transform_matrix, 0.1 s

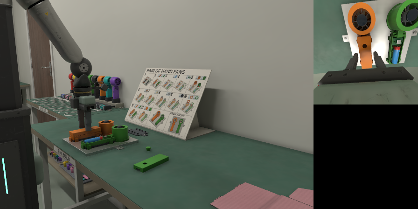R 42 -306 57, 0 0 -100, -100 0 0, 47. Base. Camera -834 82 304, 75 -64 -18, -65 -76 -1
matrix: -0.002 -1.000 -0.002 0.042 -1.000 0.002 -0.002 -0.306 0.002 0.002 -1.000 0.057; gripper: 0.047
base: 0.000 0.000 0.000

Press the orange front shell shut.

matrix: -0.002 -1.000 -0.003 0.043 -1.000 0.002 -0.003 -0.305 0.003 0.003 -1.000 0.061
